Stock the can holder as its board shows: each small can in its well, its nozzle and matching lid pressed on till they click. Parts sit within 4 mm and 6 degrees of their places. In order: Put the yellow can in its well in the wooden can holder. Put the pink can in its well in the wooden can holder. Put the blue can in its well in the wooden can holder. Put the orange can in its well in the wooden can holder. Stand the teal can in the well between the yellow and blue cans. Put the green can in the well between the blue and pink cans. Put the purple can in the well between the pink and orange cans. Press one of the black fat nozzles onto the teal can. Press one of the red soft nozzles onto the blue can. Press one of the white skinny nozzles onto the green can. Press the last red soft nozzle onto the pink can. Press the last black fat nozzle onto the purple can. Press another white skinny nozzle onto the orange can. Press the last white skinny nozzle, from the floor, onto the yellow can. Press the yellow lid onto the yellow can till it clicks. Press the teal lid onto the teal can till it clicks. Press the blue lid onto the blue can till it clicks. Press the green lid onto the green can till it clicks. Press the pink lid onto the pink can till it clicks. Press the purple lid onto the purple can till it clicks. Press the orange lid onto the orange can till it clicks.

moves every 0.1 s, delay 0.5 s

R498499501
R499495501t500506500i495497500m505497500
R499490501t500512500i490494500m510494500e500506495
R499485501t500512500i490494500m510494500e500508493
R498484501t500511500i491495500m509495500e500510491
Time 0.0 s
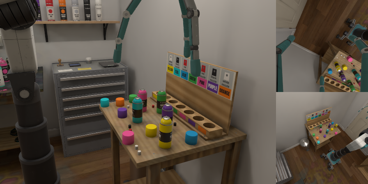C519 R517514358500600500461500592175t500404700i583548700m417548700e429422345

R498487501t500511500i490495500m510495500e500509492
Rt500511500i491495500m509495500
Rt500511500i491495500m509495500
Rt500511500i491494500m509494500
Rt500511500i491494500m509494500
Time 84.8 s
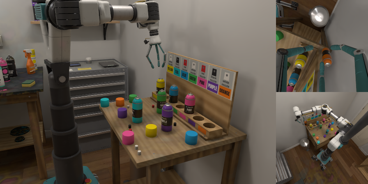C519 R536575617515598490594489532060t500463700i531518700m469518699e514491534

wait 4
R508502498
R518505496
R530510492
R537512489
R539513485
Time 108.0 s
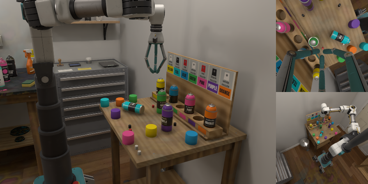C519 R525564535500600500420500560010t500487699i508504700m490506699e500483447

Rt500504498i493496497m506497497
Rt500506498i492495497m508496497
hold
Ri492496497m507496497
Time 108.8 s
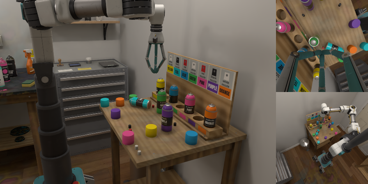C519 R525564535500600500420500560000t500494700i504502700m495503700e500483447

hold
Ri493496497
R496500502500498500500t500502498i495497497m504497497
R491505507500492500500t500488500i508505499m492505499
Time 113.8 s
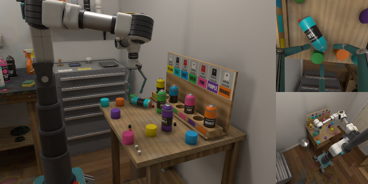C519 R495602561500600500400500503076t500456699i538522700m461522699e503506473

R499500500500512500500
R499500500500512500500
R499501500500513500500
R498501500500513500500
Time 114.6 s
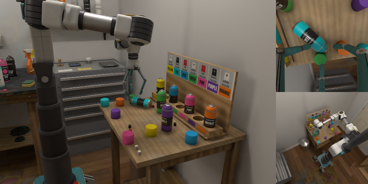C519 R495603561500600500405500530076t500456699i538522700m461522699e503508473

R498500500500513500500
R499500500500513500500
R499500501500512500500
R499501501500512499500
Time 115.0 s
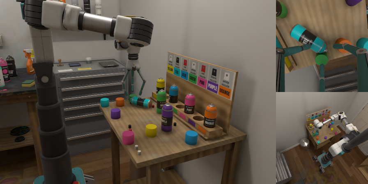C519 R495604561500600500410500544076t500456699i538522700m461522699e502509472

R498501501499513499500
R498501500499513500500
R498500500500513500500
R499500500500513500500
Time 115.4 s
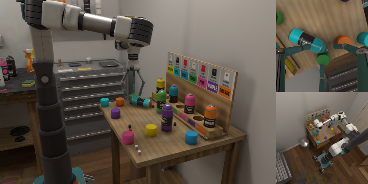C519 R495604561500600500417500556076t500456699i538522700m461522699e502509472

R499500500500513500500
R499500500500512500500
R499500501500512500500
R499501501500512500500
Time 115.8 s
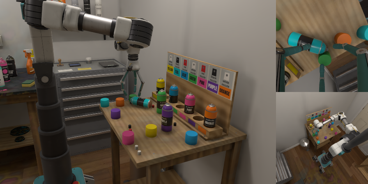C519 R495605561500600500426500567076t500456699i538522700m461522699e502510473

R499501501500513500500
R499501500500513499500
R499500500500513499500
R498500500500513500500
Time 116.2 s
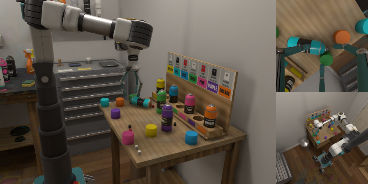C519 R495605561500600500436500577076t500456699i538522700m461522699e502512472

R498500500500512500500
R498501501500512500500e500500499
R499501501500512500500
R499500501500513500500
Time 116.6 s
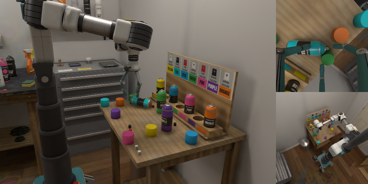C519 R495606561500600500447500585076t500456699i538522700m461522699e502513472

R499500500500513500500
R499500500500513500500
R499501500500513500500
R498501501500513500500
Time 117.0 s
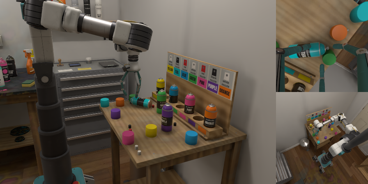C519 R495606561500600500459500591076t500456699i538522700m461522699e501514472

R498501501500513500500
R498500501500513499500
R499500500500513499500
R499501500500514500500
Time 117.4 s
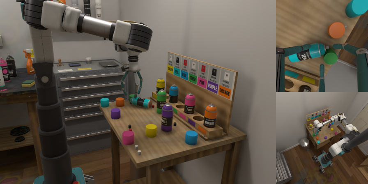C519 R495606561500600500472500596076t500456699i538522700m461522699e501514472

R499508500500511500500
R499515500
R499522500
R498524500
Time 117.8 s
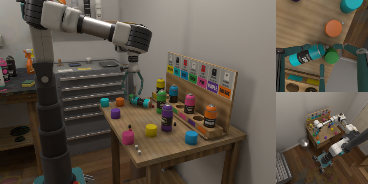C519 R495607561500600500486500599076t500456699i538522700m461522699e501516471

R499518501
hold
hold
hold
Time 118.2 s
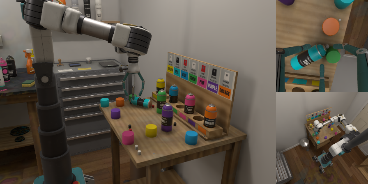C519 R495609561500600500499500600076t500456699i538522700m461522699e500518471

hold
Rt500503500i497499500m502499500
Rt500508500i493496500m507496500
Rt500510500i496497500m509495500
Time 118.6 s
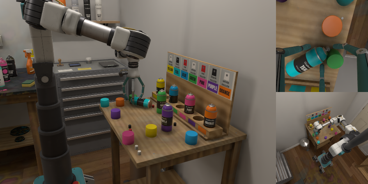C519 R495615561500600500499500600076t500456699i538522700m461522699e499521472

R498499500t500505500i496497500m504498500
Rt500500501
Rt500503500i493496499m506496499
Rt500509498i487493497m512492498
Rt500512497i486492496m515491497
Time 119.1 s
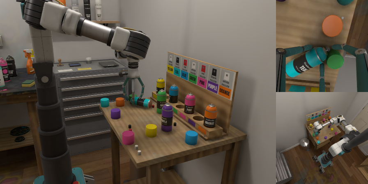C519 R495616561500600500499500600066t500461699i534520700m466520699e499522472

Ri491495498m512491497
Rt500508499i496497500m509491498
Rt500506499i498499500m507492498
Rt500504500i499500500m505493499
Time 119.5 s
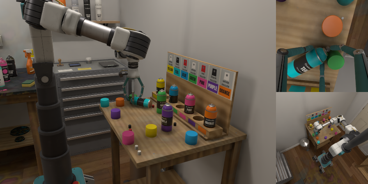C519 R495616561500600500499500600056t500465700i528516699m470518699e499522472

Rt500504500i501501500m503494499
Rt500503500i502501500m502494499
Rt500503500i502501501m502495500
R499498500m502496500
R500491500t500502500
R499484500i501500500
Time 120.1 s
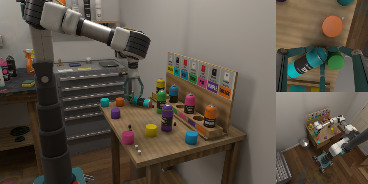C519 R495616561500600500499500600051t500466699i524514698m471519699e499522472

R498477502m502497500e504487499
R494475503i501501500e505484500
R491475505m502497499e504486503
R488475507
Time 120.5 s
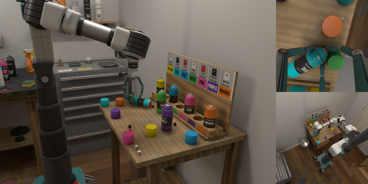C519 R495616561500600500499500600054t500465700i526515699m470518700e499522472

R487477507t500499500i502501500m500501500
R489477506
R497479502i502501500
R506482497
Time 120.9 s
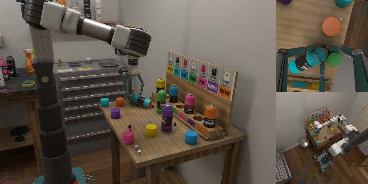C519 R495610561500600500499500600055t500465700i527515699m469518700e500518471

R513485492
R518488489
R520491488
R520494488
